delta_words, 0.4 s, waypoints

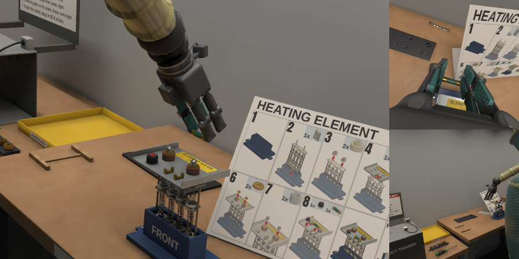R 58 418 1197, 42 83 35, 63 1 -77, 39. Camera 646, 3 34 94, 100 -9 0

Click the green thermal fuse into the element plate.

R left 30 up 22 near 110 tipaway 0 close 8
